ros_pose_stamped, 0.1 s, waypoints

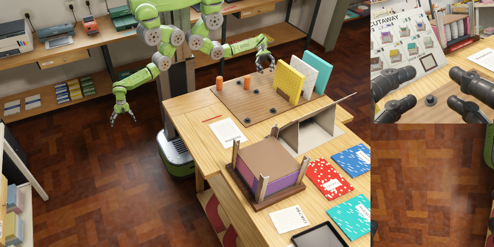R 128 -474 806, 3 -14 -99, 0 99 -14, 126, tips 18 -74 147, 18 74 147, -18 74 147, -18 -74 147. L 369 423 1070, 89 -41 -21, -45 -86 -23, 35, tips 19 25 146, 18 -26 147, -18 -26 146, -18 26 147. Base. Camera 1530 -565 2070, -67 25 -70, 40 92 -6
right_pose: {position: {x: 0.1276, y: -0.4736, z: 0.8062}, orientation: {x: -0.001, y: 0.998, z: -0.068, w: 0.013}}
right_gripper: {position: 0.1261}
right_thumb: {thumb_x: 0.0184, thumb_y: -0.0739, thumb_z: 0.1467}
right_index: {index_x: 0.0184, index_y: 0.0737, index_z: 0.1467}
right_middle: {middle_x: -0.0184, middle_y: 0.0737, middle_z: 0.1467}
right_ring: {ring_x: -0.0184, ring_y: -0.0737, ring_z: 0.1467}
left_pose: {position: {x: 0.3691, y: 0.4228, z: 1.0697}, orientation: {x: 0.733, y: -0.255, z: 0.627, w: 0.060}}
left_gripper: {position: 0.0349}
left_thumb: {thumb_x: 0.0189, thumb_y: 0.0253, thumb_z: 0.1464}
left_index: {index_x: 0.0184, index_y: -0.0255, index_z: 0.1467}
left_middle: {middle_x: -0.0184, middle_y: -0.0256, middle_z: 0.1465}
left_ring: {ring_x: -0.0184, ring_y: 0.0258, ring_z: 0.1468}
base: {forward: 0.0000, left: 0.0000, turn_left: 0.000}

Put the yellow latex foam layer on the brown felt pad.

right_pose: {position: {x: 0.1284, y: -0.4738, z: 0.8056}, orientation: {x: -0.001, y: 0.998, z: -0.068, w: 0.012}}
right_thumb: {thumb_x: 0.0184, thumb_y: -0.0738, thumb_z: 0.1467}
right_index: {index_x: 0.0184, index_y: 0.0736, index_z: 0.1467}
right_middle: {middle_x: -0.0184, middle_y: 0.0736, middle_z: 0.1467}
right_ring: {ring_x: -0.0184, ring_y: -0.0736, ring_z: 0.1467}
left_pose: {position: {x: 0.3481, y: 0.4371, z: 1.0597}, orientation: {x: 0.734, y: -0.209, z: 0.644, w: 0.051}}
left_gripper: {position: 0.0347}
left_thumb: {thumb_x: 0.0189, thumb_y: 0.0246, thumb_z: 0.1468}
left_index: {index_x: 0.0184, index_y: -0.0256, index_z: 0.1469}
left_middle: {middle_x: -0.0184, middle_y: -0.0257, middle_z: 0.1467}
left_ring: {ring_x: -0.0184, ring_y: 0.0258, ring_z: 0.1467}
base: {forward: 0.0002, left: 0.0004, turn_left: 0.000}
